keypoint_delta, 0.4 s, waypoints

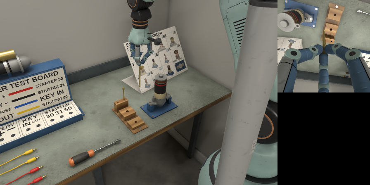R 2 430 811, -1 100 1, -96 -1 -29, 5, tips 0 -10 146, 9 5 146, -9 5 146. Base. Camera 744, 0 59 81, 100 1 0

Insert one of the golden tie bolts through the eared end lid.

R576452532498500498508500496t500511494i486492491m514492491 B500500500
